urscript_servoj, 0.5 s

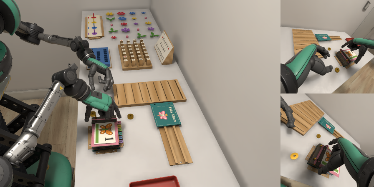R joints 47 47 -52 130 29 -89 60, 454 -118 69, 1 0 -100, 100 5 1, 72, tips 15 -12 123, 15 106 123, 6 43 74, -10 40 66, -21 39 59. L joints 16 50 -27 124 66 -39 48, 438 48 81, -12 -81 -57, -99 14 1, 33, tips 15 -23 124, 24 -71 126, 7 -71 125, -10 -41 66, -22 -39 60. Torso joints 223. Base. Camera 502 -804 719, 10 78 -62, 99 -11 2
servoj([0.8258, 0.8286, -0.9117, 2.2690, 0.5025, -1.5453, 1.0415]) # right
rq_move(65) # right
set_thumb([0.015, -0.012, 0.123]) # right
set_index([0.015, 0.106, 0.123]) # right
set_middle([0.006, 0.043, 0.074]) # right
set_ring([-0.010, 0.040, 0.066]) # right
set_little([-0.021, 0.039, 0.059]) # right
servoj([0.2791, 0.8712, -0.4753, 2.1652, 1.1529, -0.6771, 0.8312]) # left
rq_move(167) # left
set_thumb([0.015, -0.023, 0.124]) # left
set_index([0.024, -0.071, 0.126]) # left
set_middle([0.007, -0.071, 0.125]) # left
set_ring([-0.010, -0.041, 0.066]) # left
set_little([-0.022, -0.039, 0.060]) # left
set_torso([0.223])
set_base([0.000, 0.000, 0.0000])

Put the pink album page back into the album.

servoj([0.8107, 0.7755, -0.9551, 2.2340, 0.4290, -1.5547, 1.0816]) # right
set_thumb([0.016, -0.012, 0.123]) # right
set_little([-0.021, 0.039, 0.060]) # right
servoj([0.2790, 0.8714, -0.4752, 2.1650, 1.1538, -0.6767, 0.8305]) # left
rq_move(166) # left
set_thumb([0.015, -0.022, 0.125]) # left
set_middle([0.007, -0.072, 0.125]) # left
set_ring([-0.010, -0.040, 0.065]) # left
set_little([-0.021, -0.039, 0.060]) # left
set_base([0.000, 0.000, 0.0001])
